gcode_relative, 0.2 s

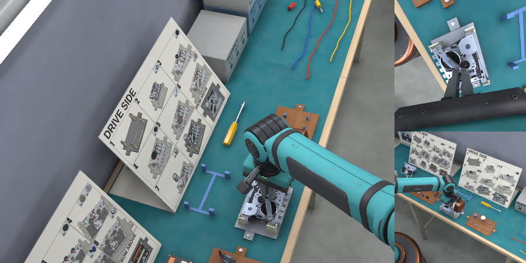R 588 -157 846, 0 0 -100, 99 17 0, 6. Camera 178 419 2014, 45 -42 -79, -77 -63 -10

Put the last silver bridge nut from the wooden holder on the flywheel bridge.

G91 G1 X0.1 Y-0.7 Z0.0 A0.0 B0.1 C-2.9 S21.0
